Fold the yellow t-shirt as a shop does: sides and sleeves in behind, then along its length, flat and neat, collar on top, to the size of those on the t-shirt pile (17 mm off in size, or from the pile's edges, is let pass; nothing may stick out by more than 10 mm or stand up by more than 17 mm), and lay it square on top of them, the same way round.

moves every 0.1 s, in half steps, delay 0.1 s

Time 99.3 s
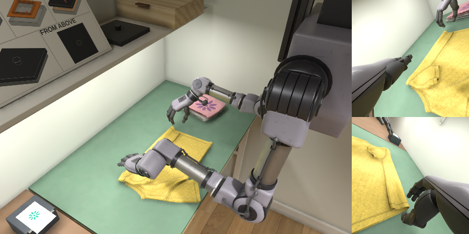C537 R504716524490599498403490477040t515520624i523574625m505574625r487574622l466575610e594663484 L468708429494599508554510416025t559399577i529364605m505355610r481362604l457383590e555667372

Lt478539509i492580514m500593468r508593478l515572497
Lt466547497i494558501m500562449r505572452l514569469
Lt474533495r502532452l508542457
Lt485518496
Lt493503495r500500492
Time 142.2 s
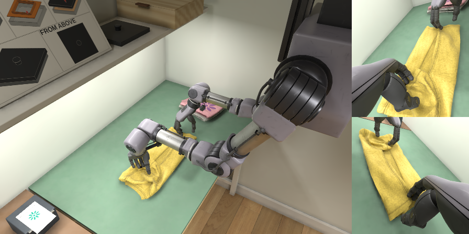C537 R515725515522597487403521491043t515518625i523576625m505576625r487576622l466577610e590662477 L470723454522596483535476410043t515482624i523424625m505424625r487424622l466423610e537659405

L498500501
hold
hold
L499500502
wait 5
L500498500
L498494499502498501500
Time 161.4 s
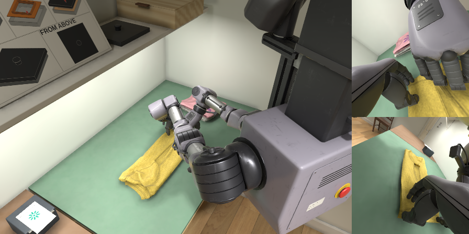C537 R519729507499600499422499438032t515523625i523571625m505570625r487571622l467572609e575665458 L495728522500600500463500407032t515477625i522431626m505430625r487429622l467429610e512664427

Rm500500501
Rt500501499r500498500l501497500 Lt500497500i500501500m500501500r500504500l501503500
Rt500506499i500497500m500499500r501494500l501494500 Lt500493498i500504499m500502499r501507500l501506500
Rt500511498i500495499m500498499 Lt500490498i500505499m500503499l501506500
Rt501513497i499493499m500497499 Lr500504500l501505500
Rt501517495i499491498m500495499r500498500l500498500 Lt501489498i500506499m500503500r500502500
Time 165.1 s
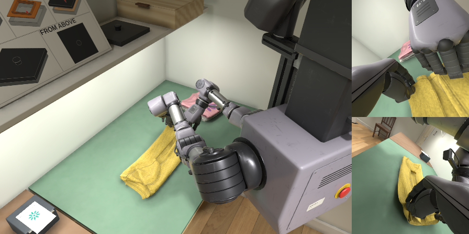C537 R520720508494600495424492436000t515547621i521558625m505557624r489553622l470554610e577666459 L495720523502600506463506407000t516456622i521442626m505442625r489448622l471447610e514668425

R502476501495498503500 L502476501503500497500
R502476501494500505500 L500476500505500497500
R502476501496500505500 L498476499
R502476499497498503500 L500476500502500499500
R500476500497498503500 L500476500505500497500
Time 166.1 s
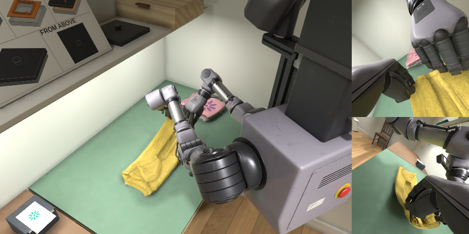C537 R521706508487599489426483434000t515547621i521558625m505557624r489553622l470554610e578665461 L495707523505599514464515408000t516456622i521442626m505442625r489448622l471447610e516671423

R501478498497498503500 L499476498502500499500
R501476498497498503500 L499476498504500499500
R501476498495500503500 L499478498504500499500
R499478498495500503500 L497478497502500499500
R499478498497500503500 L497478497502500499500
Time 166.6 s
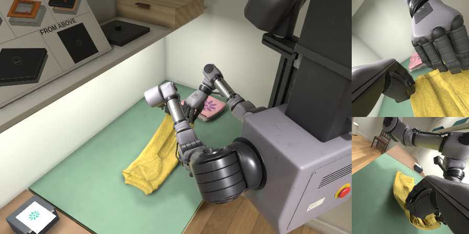C537 R521699507485598485427479435000t515547621i521558625m505557624r489553622l470554610e579664462 L495700522506598517464518408000t516456622i521442626m505442625r489448622l471447610e516672422

R499480498 L497480497502500499500
R499484496497498503500 L499484498502500499500
R499488498 L499486498502500499500
R500492500
R500494500 L498496499
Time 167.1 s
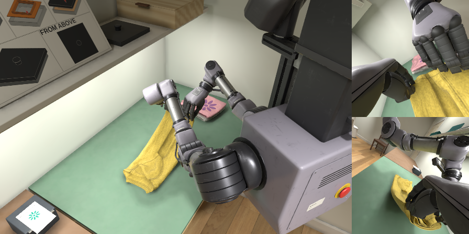C537 R521696506483597484428476434000t515547621i521558625m505557624r489553622l470554610e579664462 L494696521507598519464521409000t516456622i521442626m505442625r489448622l471447610e515672422

hold
L500498500
hold
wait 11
B498503500
B492512500
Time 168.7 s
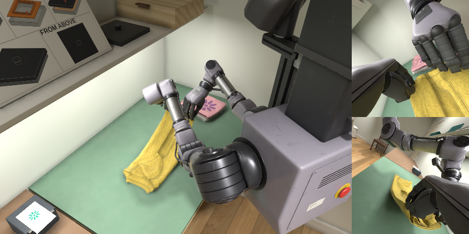C537 R521695506483597483428476434000t515547621i521558625m505557624r489553622l470554610e579664462 L494696521507598519464520409000t516456622i521442626m505442625r489448622l471447610e515672422

B485524500
B478536500
B473545500
B470549500
B468552500
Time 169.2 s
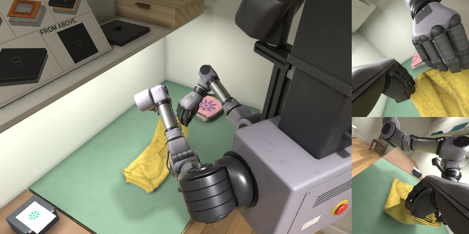C537 R510695489483597483428476434000t515547621i521558625m505557624r489553622l470554610e567664443 L483696504507598519464520409000t516456622i521442626m505442625r489448622l471447610e503672402

B467553500
B468552500
R499500498 B472546501
B476539501
B482529500
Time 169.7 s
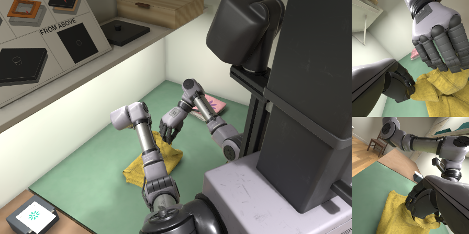C537 R494695464483597483429476434000t515547621i521558625m505557624r489553622l470554610e553664420 L467696479507598519465520409000t516456622i521442626m505442625r489448622l471448610e489672380

B489518499
B495507500
hold
hold
hold
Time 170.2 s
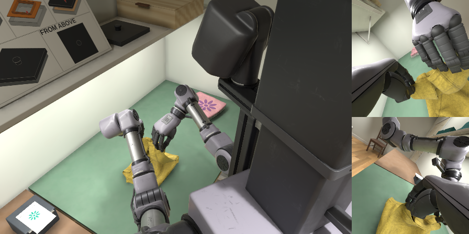C537 R489695455483597484429476434000t515547621i521558625m505557624r489553622l470554610e547664411 L462696470507598519465521409000t516456622i521442626m505442625r489448622l471448610e484672371

hold
hold
hold
hold
hold
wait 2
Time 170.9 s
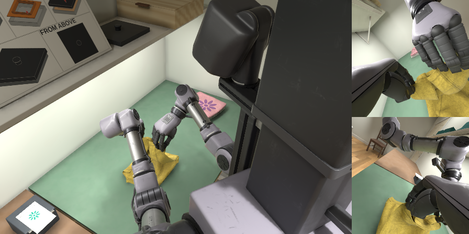C537 R489695455483597483429476434000t515547621i521558625m505557624r489553622l470554610e548664412 L462696471507598519465520409000t516456622i521442626m505442625r489448622l471448610e484672371

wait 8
R500502500
R499504498 L499502498502500499500
R497506495502500499500 L497506495504500499500
R495508490503498497500 L496510493505500497500
R493512488503498497500 L495512490507500496500
R493516489503498497500 L493516489509500497500
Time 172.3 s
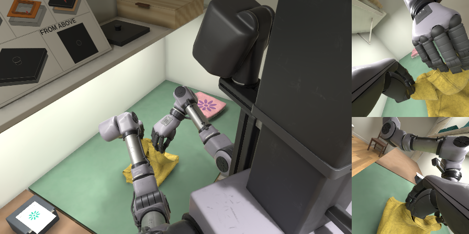C537 R488697454484598485429478433000t515547621i521558625m505557624r489553622l470554610e547665410 L462697470509597522465524409000t516456622i521442626m505442625r489448622l471448610e483674370

R491518487504498495500 L493520488509502497500
R490520485506498495500 L491522487510502495500
R490520485506498495500 L489520486510500495500
R491522487504498495500 L493520488509500497500
R493524488504498495500 L495522490509500497500
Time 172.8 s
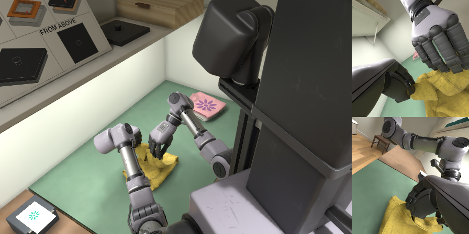C537 R486702450488599488429484431000t515547621i521558625m505557624r489553622l470554610e544667406 L460702466513594531466533412000t516456622i521441626m505442625r489448622l471448610e482680364

R493522489505498497500 L494522492509500497500
R493522489505498497500 L493524489509500497500
R493524489503498497500 L493524489509500497500
R495526490504498495500 L494524492507500496500
R495524490 L496522493507500496500
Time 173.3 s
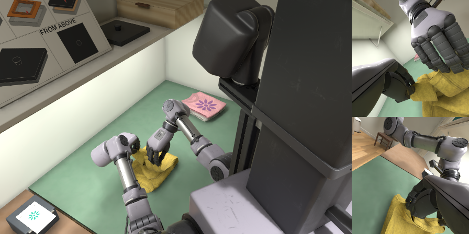C537 R484709448492599492430488430000t515547621i521558625m505557624r489553622l470554610e541668403 L458708464515591539467542415000t516456622i521441626m505442625r489448622l471448610e480685358

R495524490505498497500 L496524493507500498500
R495526490505498497500 L494526492507500498500
R494526492503498497500 L496524493507500498500
R495524494503498497500 L495522494507500498500
R497518497 L497518497505500497500
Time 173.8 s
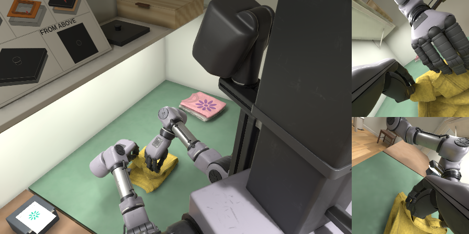C537 R483715445495600495431493428000t515547621i521558625m505557624r489553622l470554610e540669400 L457714462517588545468548418000t516455622i521441626m505442625r489448622l471448610e478689353

R497516495502500499500 L497514497
R499510498 L501510498
hold
R500502500 L500502500502500499500
hold
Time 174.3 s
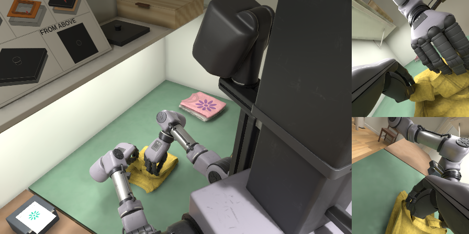C537 R482718445496600496431495428000t515547621i521558625m505557624r489553622l470554610e539670399 L457717462518587546468550419000t516455622i521441626m505442625r489448622l471448610e478690351

L500502500500500500500
L502500501
hold
hold
hold
R499502502 L498502499
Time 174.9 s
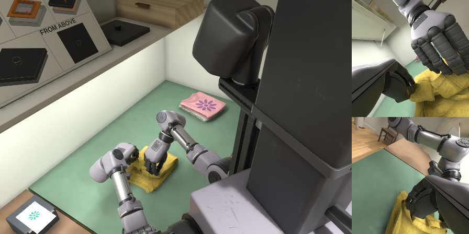C537 R482718445496600496431495428000t515547621i521558625m505557624r489553622l470554610e539670399 L457717462519587547468550419000t516455622i521441626m505442625r489448622l471448610e477690351

Rt502512495i499488496m500495498r500501500l500501500 L498504499t502485493i499514494m500507497r500499500l500498500
R499504502t501498501i500496499m500500499r500505500l499505500 L498504501t500499500i500505498m500501499r499494500l499496500
Rt500489503i500501500m500502501r499506500 L500504500t499508503i500501500m500499500r499493500l499496500
Rt500483504i500505500m500506501r499507499l499504499 Lt499514503i500496500m500496500r499493499l499494500
R502502499t500487503i500502500m500502501r500503500l499503500 L500502500t499511502i500498500m500499500r500497500
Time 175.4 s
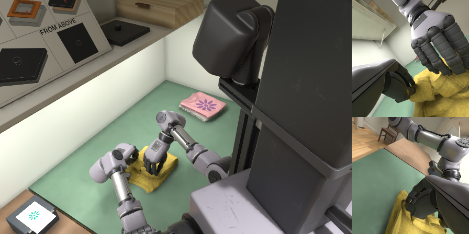C537 R482719445496600496431495428001t515542623i521558625m505558625r488558622l470558609e539669399 L456718462519587547468550419002t515459623i521442625m505442625r488443622l470444610e477690351

Rt500491501i500504500m500504500r500504500l499505500 L500502500t500508501i500495500m500496500r500495500l499495500
R500502500t500499500i500501500m500501500r500502500l499504500 L500502500t500501500i500499500m500499500r500498500
Rt500497500i500504500m500504500r500505500l499506500 L502500501498500501500t500503500i500496500m500496500r500495500l499495500
R499498502t500499500i500502500m500501500r500502500l500502500 Lt500501500i500499500m500499500r500498500l499497500
R501494502498500499500t500496500i500505500m500504500r500505500l499504500 L501494502495500503500t500504500i500496500m500496500r500495500l499495500
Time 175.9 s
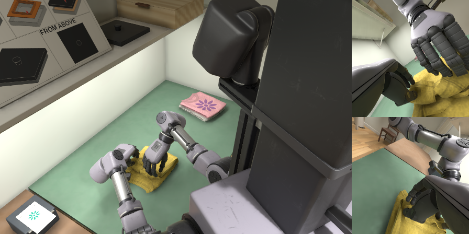C537 R482719445496600496431495428018t515530625i522563625m505563625r488563622l468565609e539670399 L456719462518587546468549419017t515469624i522437625m505437625r488437621l469437610e477690351

R502492501498500501500t500499500i500501500m500501500r500501500l500501500 L499492502491500503500t500501500i500499500m500499500r500499500l500499500
R501490502497502503500t500496500i500504500m500504500r500504500l499504500 L501488502486500506500t500504500i500496500m500496500r500496500l499496500
R501488504495502503500t500499500i500501500m500501500r500501500l500501500 L503488503483500508500t500501500i500499500m500499500r500499500l500499500
R501486504495502503500t500495500i500504500m500504500r500504500l499504500 L505486504481500507500t500504500i500496500m500496500r500496500l499496500
R501486504497502503500t500499500i500501500m500501500r500501500l500501500 L505484506479500508500t500501500i500499500m500499500r500499500l500499500
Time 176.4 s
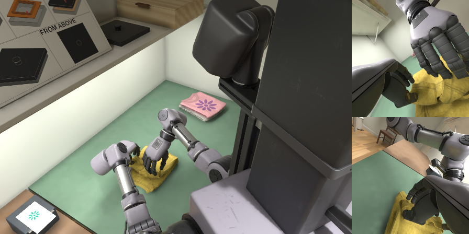C537 R482717446494600493431491429025t515527624i522567625m505567625r487567622l468568609e540669400 L457716462514592536466538414024t515473624i522434625m505434625r487433621l468433610e479687355

R503486505497502503500t500496500i500504500m500504500r500504500l499504500 L503486503479500508500t500504500i500496500m500496500r500496500l499496500
R503488505494500505500t500499500i500501500m500501500r500501500l500501500 L505488504479500508500t500501500i500499500m500499500r500499500l500499500
R502486507494500505500t500496500i500504500m500504500r500504500l499504500 L507488506476500510500t500504500i500496500m500496500r500496500l499496500
R502486509496502505500t500499500i500501500m500501500r500501500l500501500 L508486507476500510500t500501500i500499500m500499500r500499500l500499500
R504488507497502503500t500496500i500504500m500504500r500504500l499504500 L507488506479500508500t500504500i500496500m500496500r500496500l499496500
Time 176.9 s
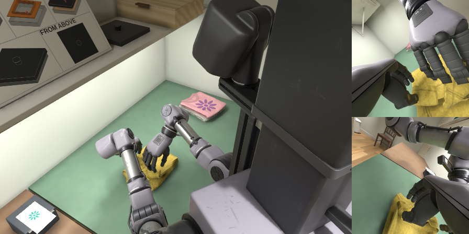C537 R483713447491599490430486430033t515523624i523571625m505571625r487571622l467572609e541668403 L458713463506599516464517408032t515476624i523430625m505430625r487429621l467429610e482681363

R503494505497502503500t500499500i500501500m500501500r500501500l500501500 L507492504481500507500t500501500i500499500m500499500r500499500l500499500
R501496504t500495500i500504500m500504500r500504500l499504500 L505496504488500507500t500504500i500496500m500496500r500496500l499496500
R501496502498500501500t500493500i501506500m500506500r499506500l499506500 L501498502493500504500t500507500i501494500m500494500r499494500l499494500
Rt500490500i501509500m500510500r499510500l499506500 L502498501t500510500i501491500m500491500r499491500l498491500
Rt500491500i501509500m500509500r499509500l498507500 Lt500510500i501491500m500490500r499491500
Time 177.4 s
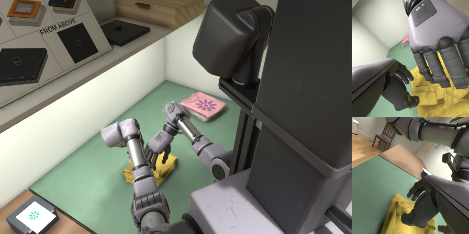C537 R483711448488599487430483431045t515517624i523577625m505577625r487577622l465578609e543668404 L459712463501600503463504407043t515482624i523424626m505424625r487423622l466423610e483674369

Rl499506500 Ll499494500
Rl499503500
Rl500502500 Lm500499500
Rt500502500i500498500m500498500r500498500l500498500 Lt500499500i500501500m500502500r500501500l500501500
R501500502 L500500500498500501500l500501499
R503500505502500499500t500503500i500497500m500497500r500497500 L502500501
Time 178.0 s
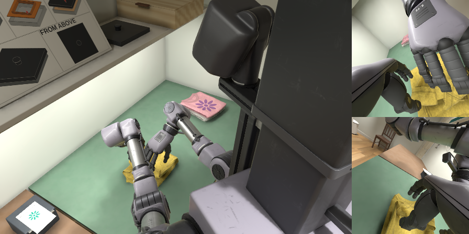C537 R483711448488599487430483431058t515510624i524583625m505583625r486584622l464583609e543668405 L459711463501600503463503407058t515490624i524417626m505416625r486416622l464416610e483674370

R504500507t500504500m500499500l500499500 L503500503496500501500i500501500r500501500l500501500
R505500510505500497500t500501500m500499500r500499500l500499500 L504500501493500502500
R508500515506500495500t500501500i500499500m500499500r500498500l500498500 L506500502493500504500
R509500517506500493500t500506500i500496500m500497500r500497500l501497500 L508500502491500503500
R511502518506500493500t500502500i500497500 L506500502491500503500
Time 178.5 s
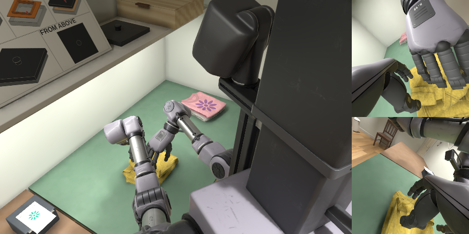C537 R485711451491599491429487430053t515513625i524581625m505581625r486581622l465581609e543667405 L460712463499600498463497407057t515489624i524418626m505417625r486417622l464417610e484672371

R509502517506500493500t500505500i500497500r500497500l501497500 L506500502491500503500
R510502515506500493500t500499500i500499500r500499500l500499500 L508502502491500503500
R510502515506500495500t500501500r500497500l500498500 L508502502491500503500
R508504515506502495500t500505499i500497500m500498500 L504502501493500504500
R507504512506502495500t500501500i500499500m500499500r500499500 L504502501493500504500
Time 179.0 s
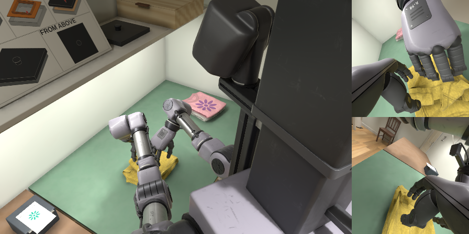C537 R488712456496600496429495430046t515517625i523578625m505579625r487577622l466578609e542664407 L462712464496599489464488408057t515489624i524418626m505417625r486417622l464417610e485668375

R505504510t500501500i500497500m500496500r500498500l500498500 L504502501493500502500
R505504510503500497500t500504500i500497500m500498500r500497500l501497500 L504502501496500501500
R505504510t500501500i500499500m500499500r500499500l500499500 L502502501498500501500
R502504507502500499500t500502500i500497500m500497500r500497500l501497500 L502504501498500501500
R501506504t500502500m500498500r500498500 L502504501498500501500
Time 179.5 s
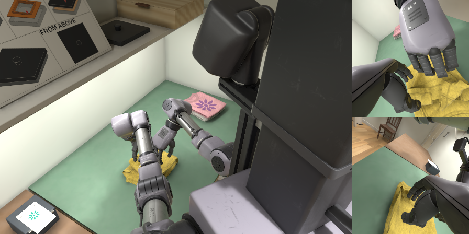C537 R489713459499600499428499430039t515521624i523574625m505576625r487574622l466575609e543663409 L462712464494599484464483408057t515489624i524418626m505417625r486417622l464417610e485665376

R501508502t500499500i500499500m500499500r500499500l500499500 L502506501
R502512501t500501500i500498500m500497500r500498500l500498500 L500508500
R500516500t500505499i500497499m500498499r500498500l500498500 L501514498
R499520502t500501500i500499500m500499500r500499500l500499500 L499520498
R499520502t500502500i500498500m500497500r500498500l500498500 L499520498
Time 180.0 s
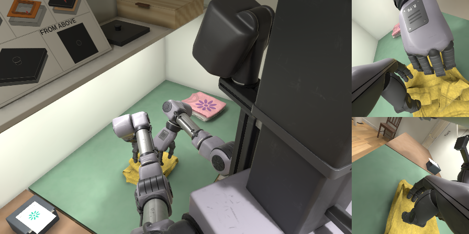C537 R490717459500600500428500430032t515524624i523570625m505572625r487571622l467572609e543662410 L463716463494598484464482408057t515489624i524418626m505417625r486417622l464417610e485665377

R499518502t500503500m500499500 L498516499
R500512500t500499500i500500501r500499500l500499500 L498510499
R498506499t500499500i500500501m500499500 L497506497
R499502498t500497500i500501500m500501500r500502500l500502500 L498504493
R497502495 L496502493
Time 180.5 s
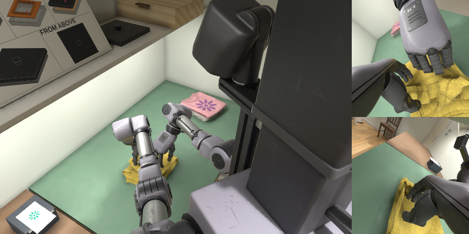C537 R489720459499600500428500430032t515524624i523570626m505570625r487570622l467571609e543661410 L462718463494598484464482408057t515489624i524418626m505417625r486417622l464417610e485666376

R498502493t500497500i500503499m500503500r500503500l499503500 L495500490
R496500493 L491500489
R496502493t500497500i500503500m500503500r500503500l499503500 L491502487
R497502491t500496500i500504500m500504500r500504500l499503500 L492502485
R495500490m500503500 L490500485
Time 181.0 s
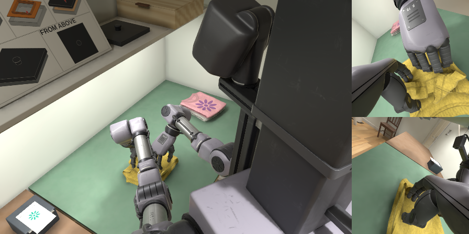C537 R489720457499600500428500430038t515520624i523573625m505574625r487574622l466575609e542663409 L460719460494598484464482408057t515489624i524418626m505417625r486417622l464417610e485669374

R495500490t500495500i500505500m500505500r500505500l499504500 L489500482
R493500488t500498500i500502500m500502500r500502500l500502500 L489500482
R495500488498500501500t500495500i500505500m500505500r500505500l499505500 L490500485
R495500488t500498500i500502500m500502500r500502500l500502500 L491502483
R495500490t500495500i500505500m500505500r500505500l499504500 L491502483
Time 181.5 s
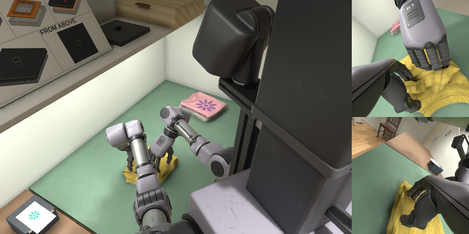C537 R487720455499600499428499430050t515515624i523579625m505580625r486580622l465580609e542665406 L457719455494598484464482408057t515489624i524418626m505417625r486417622l464417610e485673371

R493502489t500498500i500502500m500501500r500501500l500502500 L490500485
R493502489t500495500i500505500m500504500r500504500l499505500 L490500485
R495502490t500498500i500501500m500501500r500501500l500502500 L492502485
R497502491t500495500i500504500m500505500r500505500l499504500 L491502487
R496502493499500502500t500498500i500501500m500502500r500502500l500501500 L491502487
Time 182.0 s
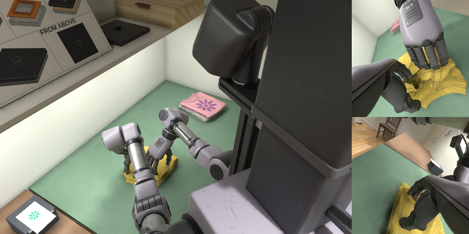C537 R486721452499600499428498430059t515510624i524584625m505583625r486584622l464585609e541667404 L455719451494598484464482408057t515489624i524418626m505417625r486417622l464417610e484676368

R494502492t500495500i500505500m500505500r500505500 L491502487
R494504492t500499500i500502500m500501500r500501500l500501500 L493502488
R495504490t500496500i500505500m500504500r500504500l499503500 L491502487
R494504492t500499500i500501500m500501500r500501500l500502500 L491504487
R496502493t500495500i500504500m500505500r500505500l499504499 L492504485
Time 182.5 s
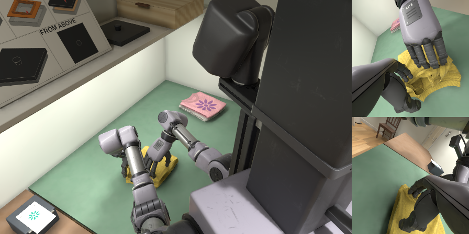C537 R484721449498600499428498430068t515506624i524589625m505588625r486588622l463589609e540668402 L453720448493598484464482408057t515489624i524418626m505417625r486417622l464417610e483678366

R496504493t500498500i500501500m500502500r500502500l500501500 L491504487
R496504493t500495500i500504500m500505500r500504500l499504498 L493504488
R494504492t500499500i500501500m500501500r500501500l500501499 L493502488
R495504490t500496500i500505500m500504500r500504500l499504498 L491504487
R495504490498500501500t501498500i500502500m500501500r500502500l500500501 L491504487
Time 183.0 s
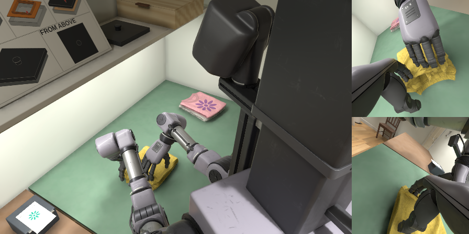C537 R483722447498600499428498430076t514501624i525592625m505593625r485592622l463591608e540669400 L451721444494598484464482408057t515489624i524418626m505417625r486417622l464417610e483681363

R495504490t501495500i500505500m500505500r500505500l500502500 L491504487
R496504493t500498500i500501500m500502500r500502500l500499501 L493504488
R496506493t500496500i500504500m500505500r500504500l499505498 L493506488
R496504493t500499500i500501500m500502500r500501500l499503499 L495504490
R495504494t500496500i500505500m500505500r500505500l499505497 L496502493
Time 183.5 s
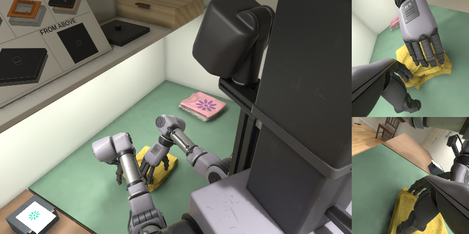C537 R482724445497600498428496430087t515496624i525597625m505598625r485598622l462595607e539670398 L449722441493598484464482408057t515489624i524418626m505417625r486417622l464417610e482683361

R497502497t500498500i500502500m500502500r500502500l500502499 L495502494
Rt500495500i500503500m500504500r500505500l499504498
Rt500496499i500503499m500504500r500504500l499504498 L499500498
hold
Ri500502500
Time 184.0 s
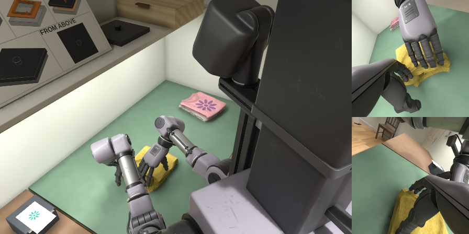C537 R481724444497600498428496430096t515490624i526602625m505603625r484603622l461600604e539670398 L448722439494598484464482408057t515489624i524418626m505417625r486417622l464417610e481684360

Ri500501500l500500501
hold
hold
hold
R500496500 L500496500
